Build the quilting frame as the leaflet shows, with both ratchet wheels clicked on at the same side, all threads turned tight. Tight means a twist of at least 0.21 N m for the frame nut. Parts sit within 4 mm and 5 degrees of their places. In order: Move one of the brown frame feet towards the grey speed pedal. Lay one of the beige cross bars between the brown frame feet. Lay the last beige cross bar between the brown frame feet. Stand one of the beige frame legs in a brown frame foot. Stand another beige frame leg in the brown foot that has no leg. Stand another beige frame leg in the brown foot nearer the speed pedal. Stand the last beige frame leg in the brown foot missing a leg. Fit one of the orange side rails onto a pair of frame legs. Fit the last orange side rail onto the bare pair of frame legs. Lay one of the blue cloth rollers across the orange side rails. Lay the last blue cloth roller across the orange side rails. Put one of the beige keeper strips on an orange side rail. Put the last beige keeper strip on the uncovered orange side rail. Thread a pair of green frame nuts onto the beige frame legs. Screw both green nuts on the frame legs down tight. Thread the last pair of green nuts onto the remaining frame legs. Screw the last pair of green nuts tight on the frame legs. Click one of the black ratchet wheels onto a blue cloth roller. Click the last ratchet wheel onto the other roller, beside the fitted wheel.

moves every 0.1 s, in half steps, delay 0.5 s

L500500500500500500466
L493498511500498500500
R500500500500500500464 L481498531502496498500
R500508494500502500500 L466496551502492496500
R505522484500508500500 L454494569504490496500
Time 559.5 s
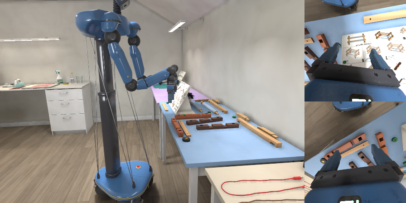C513 R535587627500600500527500596094e459550613 L551587712500600500526500596094e475553712

R510538475500512500500 L448492578504488496500
R513550469500516500500 L443492580504488496500
R513550469500516500500 L441492582506488498500
R510540475500512500500 L441490582506486498500
R507524483500508498500 L441488582506486496500
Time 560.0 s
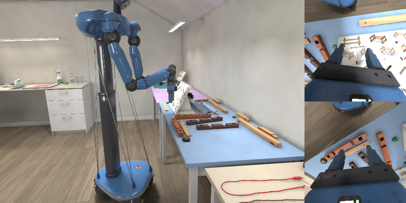C513 R536589626500600500528500596059e459550613 L546587720502600501522499598060e471554713

L441488582506486496500
R500500500500500500500 L439488581506486498500
L439486581506486498500
L437486581508486497500
L437486579508486497500
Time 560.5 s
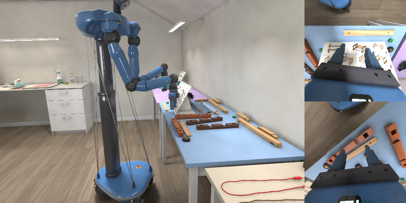C513 R539601619499600500540500592058e460550611 L530584743505600505510494599060e459554712

L438486577508486499500
L437486579508488499500
L438486577506488496500
L438486573506486496500
L447488564506488498500
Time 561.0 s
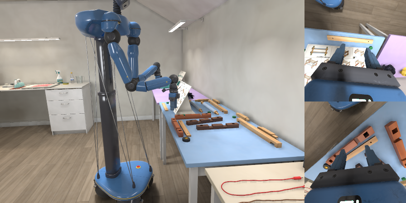C513 R539601619500600500541500591058e460550611 L513581765507599512496489599060e455554708

L460490549506492498500
L476494528504496500500
hold
hold
L500500500
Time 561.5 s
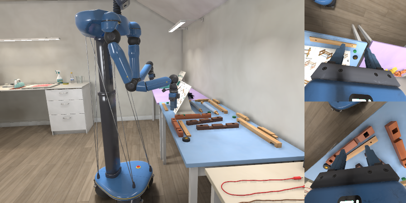C513 R539601618500600500541500591058e460550611 L496577785509598518484484597060e459554710

hold
B500499501
B502495506
B507488516
B512479527
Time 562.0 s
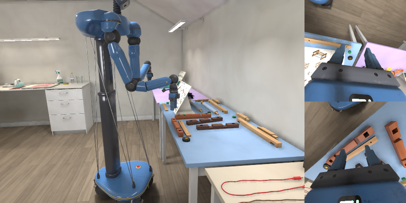C513 R539601618500600500541500591058e460550611 L492576790508598520481482596060e460554712

B516470538
B520463547
B524457555
B527453561
B529449567
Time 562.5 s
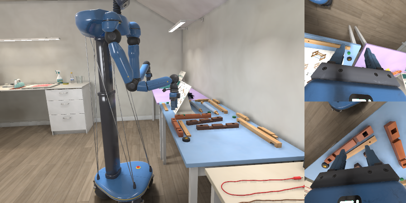C513 R541601619500600500537500593058e462550609 L488576790507598520478482596060e459554710

B532446572
B534443576
B534442577
B534442577
R501500498 B534444575
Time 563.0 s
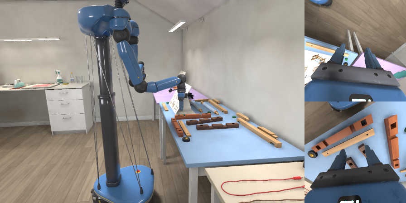C513 R556601618500600500518500598058e479550594 L469576773503598522459482589060e457554693

B532446571
B529449567
B526454561
B523460554
B519466545
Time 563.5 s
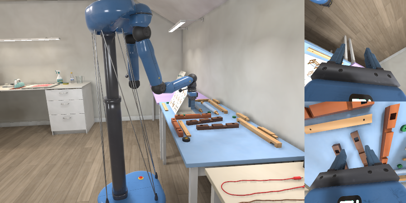C513 R577601622500600500488500599058e509550577 L448576746497598522435482573060e460554666

B514473536
B510480526
B506488515
hold
hold
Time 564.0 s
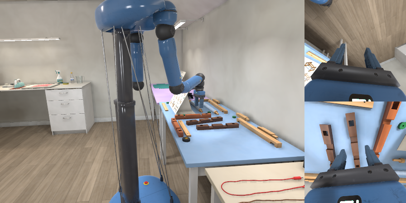C513 R592601631499600500465500594058e538550571 L438576721492598520419481556060e469554645

R506514501500504500500 B500500500
R516532498500510500500
R528548494500514500500
R536556491502516499500
R530548493502512499500
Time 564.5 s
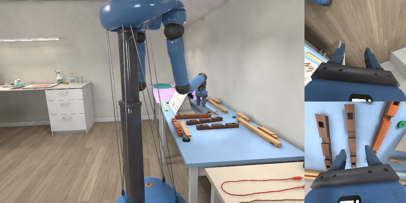C513 R596601634499600500459500591058e549550570 L436576713490598520416481550060e473554638

R519532495502508499500
R509516498500506500500
R502506499
hold
hold
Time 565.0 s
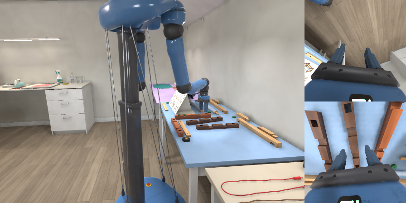C513 R602612633500600500469500595058e551549571 L436576713490598519416482550060e473554638

hold
R502518499
R502538499
R500550500
R500552500
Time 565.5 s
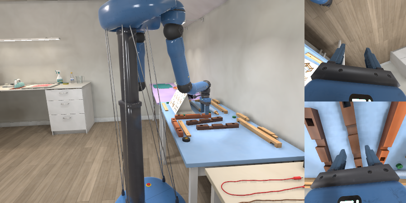C513 R604616632500600500472500596058e553549572 L436576714490598519416482550060e473554638

R500548500
R500542500
R500534500
R500524500
R500514500
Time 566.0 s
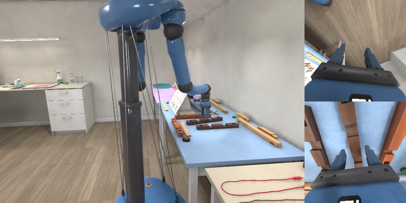C513 R604625632499600500472500596058e554548573 L436576713490598519416482550060e473554638

hold
hold
R499498498500500500460
R499498498500500500460
R500500500500500500460
